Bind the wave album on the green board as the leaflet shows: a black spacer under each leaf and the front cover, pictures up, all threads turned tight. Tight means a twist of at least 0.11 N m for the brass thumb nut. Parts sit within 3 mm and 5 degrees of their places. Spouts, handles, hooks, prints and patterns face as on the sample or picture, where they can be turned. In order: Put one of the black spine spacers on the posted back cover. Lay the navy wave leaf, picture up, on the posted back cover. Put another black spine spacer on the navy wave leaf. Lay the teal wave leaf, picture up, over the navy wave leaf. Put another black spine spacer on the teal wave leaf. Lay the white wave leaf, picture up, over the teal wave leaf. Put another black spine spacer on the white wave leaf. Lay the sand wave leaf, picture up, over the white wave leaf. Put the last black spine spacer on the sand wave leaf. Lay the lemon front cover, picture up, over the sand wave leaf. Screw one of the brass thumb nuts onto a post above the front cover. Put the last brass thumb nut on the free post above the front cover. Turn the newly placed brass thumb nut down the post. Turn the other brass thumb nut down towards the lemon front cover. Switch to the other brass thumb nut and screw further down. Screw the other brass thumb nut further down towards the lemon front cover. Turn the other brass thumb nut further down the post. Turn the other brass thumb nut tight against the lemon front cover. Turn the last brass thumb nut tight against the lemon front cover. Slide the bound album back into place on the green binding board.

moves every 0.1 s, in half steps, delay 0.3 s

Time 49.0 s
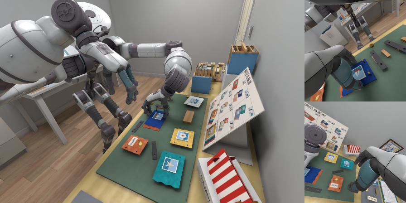C532 R468553355499600500580500440079t521508653i530608655m506608655e347549342 L500617408500600500591500459075t521490653i530395654m506394655e533553499

L500498500
L500492500
L500484500
L500472500
L500464500
L500464500e499478499
L501472501e500482503
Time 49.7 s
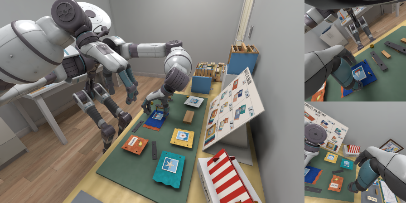C532 R468553355499600500580500440079t521508653i530608655m506608655e347549342 L500615408500600500591500459077t521491653i530394654m506394655e533552499

L500480500e499484499
L500490500e500494503
L500494500
hold
hold
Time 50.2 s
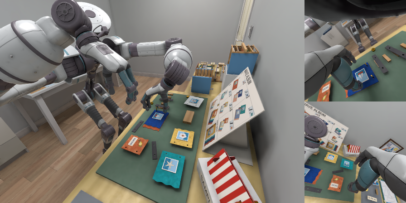C532 R468553355499600500580500440079t521508653i530608655m506608655e347549342 L500607408500600500591500459077t521491653i530394654m506394655e533548500

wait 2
R500502503503500500500
R501504507504500499500
R504508513508500497500
R506510517513500496500
R507512521517500497500e489500500
R506514525521500496500e487498501
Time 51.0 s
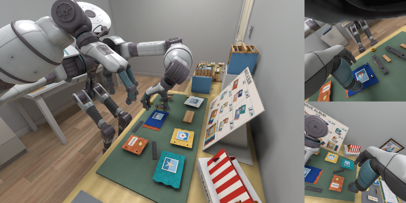C532 R468554356500600501580501440079t521508653i530608655m506608655e347549342 L500607408500600500591500459077t521491653i530394654m506394655e533548500

R506514531525500494500e487504501
R506516537528500494500e490508501
R507514541532502493500e484508501
R509512545537502491500e480504503
R507510549541504493500e483506503
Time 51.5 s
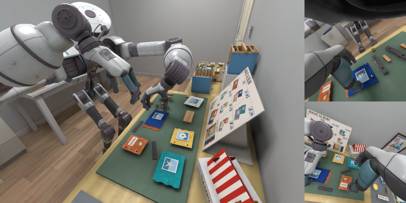C532 R469557363503599517580508441079t521508653i530608655m506608655e345550342 L500607408500600500591500459077t521491653i530394654m506394655e533548500

R506506551545506494500e480506503
R506502554551508494500e480510503
R507496552554510494500e477512503
R506488551558512495500e476506504
R506480548562514497500e476510504
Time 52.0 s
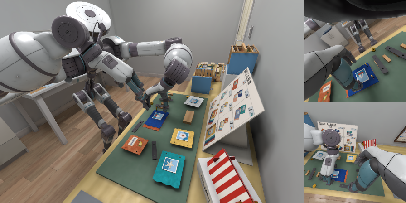C532 R471559376509588547580522444079t521508653i530608655m506608655e341551342 L500607408500600500591500459077t521491653i530394654m506394655e533548500

R507472544566518498500e472508506 L500500500
R509466537571520500500e472510506
R510460527574522500500e470506507
R510456513576524502500e470510507
R513446499579526505500e470510507
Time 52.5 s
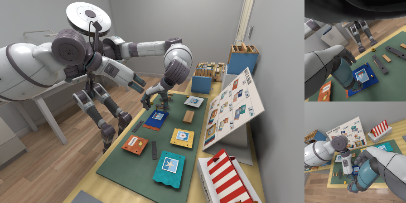C532 R473555391518554582575547453079t521508653i530608655m506608655e336553343 L500607408500600500591500459077t521491653i530394654m506394655e533548500

R513446487582528508500e469508509
R514446474585528508500e469510509
R514444463586528509500e472508509
R515448450586528509500e469508509
R515448442586530512500e475504509
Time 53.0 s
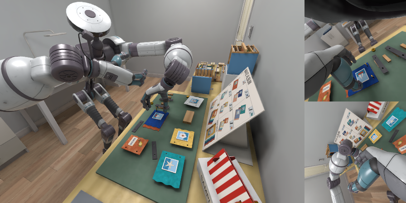C532 R477540395536494593564574479079t521508653i530608655m506608655e328555345 L500607408500600500591500459077t521491653i530394654m506394655e533548500

R514456435586528512500e472504509
R511464429586528512500e475504509
R510474425586526512500e479504507
R505488424586526515500e482504507
R504502422585526517500e479504507
